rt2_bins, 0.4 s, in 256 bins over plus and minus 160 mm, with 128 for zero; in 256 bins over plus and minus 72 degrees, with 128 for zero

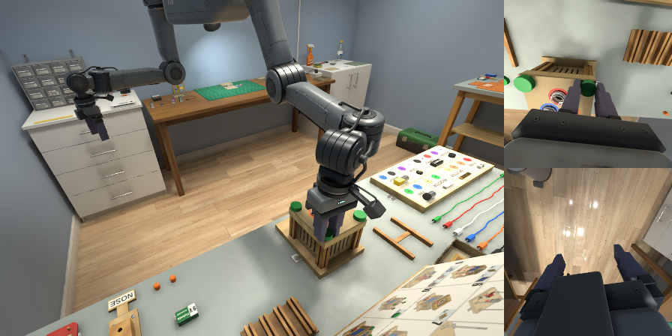R 393 -314 173, 0 0 -100, 0 -100 0, 94. L 278 641 138, 0 0 -100, 90 -44 0, 29. Base. Camera 663 777 565, -62 -57 -54, -65 76 -5

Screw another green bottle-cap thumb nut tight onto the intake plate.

0 128 128 128 128 128 128 0 128 128 128 128 128 93 135 128 128 128
